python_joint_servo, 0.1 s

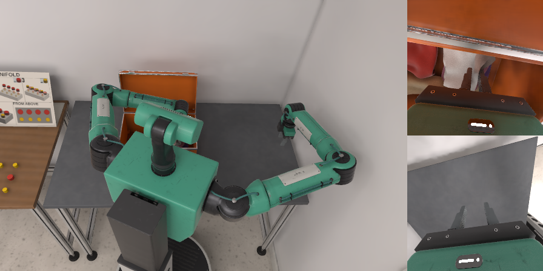R joints 108 51 -118 91 -79 76 -77, 635 -358 185, 1 0 -100, -92 -39 -1, 42. L joints 77 40 -94 110 73 -82 96, 531 153 66, 4 2 -100, 42 -91 0, 16. Torso joints 706. Base. Camera -424 -269 1329, 61 19 -77, 38 -92 8
right.servo_j([1.889, 0.897, -2.060, 1.590, -1.380, 1.323, -1.351])
right.gripper.move(0.042)
left.servo_j([1.339, 0.694, -1.632, 1.914, 1.281, -1.438, 1.681])
left.gripper.move(0.016)
torso.move(0.706)
base.move(0.000, 0.000, 0.000)

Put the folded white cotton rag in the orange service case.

left.servo_j([1.343, 0.692, -1.628, 1.916, 1.287, -1.444, 1.683])
left.gripper.move(0.036)
base.move(0.000, 0.000, 0.001)
